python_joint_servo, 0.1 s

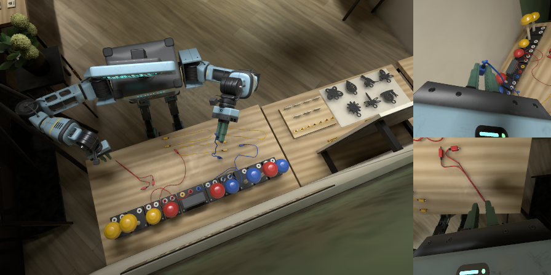R joints 149 69 -114 128 96 -80 40, 420 -302 1003, 18 6 -98, 30 -95 -1, 16. L joints 138 54 -61 99 86 -74 -29, 564 253 1358, 81 -39 -44, -58 -38 -72, 13. Torso joints 409. Base. Camera 848 85 2208, -33 13 -94, 24 97 5
right.servo_j([2.599, 1.213, -1.985, 2.241, 1.680, -1.400, 0.695])
right.gripper.move(0.016)
left.servo_j([2.409, 0.947, -1.063, 1.730, 1.497, -1.300, -0.506])
left.gripper.move(0.013)
torso.move(0.409)
base.move(0.000, 0.000, 0.000)

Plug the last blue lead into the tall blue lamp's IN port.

left.gripper.move(0.000)
